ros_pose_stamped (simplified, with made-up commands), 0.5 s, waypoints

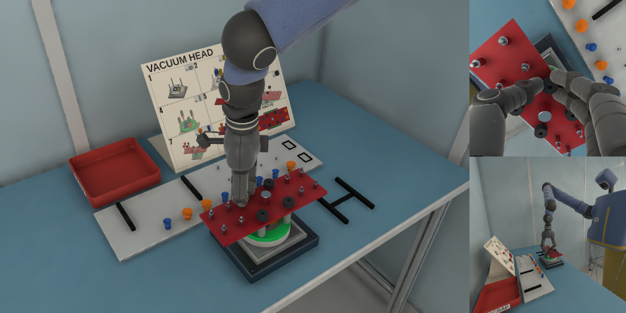R 665 -45 142, 3 -3 -100, 84 -54 5, 10, tips 0 -17 176, 15 12 177, -15 19 179. Base. Camera 101 261 755, 70 -35 -63, -45 -89 0
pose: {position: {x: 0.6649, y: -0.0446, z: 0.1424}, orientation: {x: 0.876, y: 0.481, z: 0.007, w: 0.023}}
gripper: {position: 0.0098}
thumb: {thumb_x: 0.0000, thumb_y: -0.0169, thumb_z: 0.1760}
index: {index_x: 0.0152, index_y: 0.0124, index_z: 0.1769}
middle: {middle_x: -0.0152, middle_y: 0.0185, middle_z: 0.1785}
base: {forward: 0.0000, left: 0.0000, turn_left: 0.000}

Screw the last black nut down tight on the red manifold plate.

pose: {position: {x: 0.6662, y: -0.0457, z: 0.1435}, orientation: {x: 0.858, y: 0.514, z: 0.009, w: 0.022}}
gripper: {position: 0.0138}
thumb: {thumb_x: 0.0000, thumb_y: -0.0197, thumb_z: 0.1761}
index: {index_x: 0.0152, index_y: 0.0145, index_z: 0.1770}
middle: {middle_x: -0.0152, middle_y: 0.0208, middle_z: 0.1786}
base: {forward: -0.0004, left: 0.0005, turn_left: 0.000}
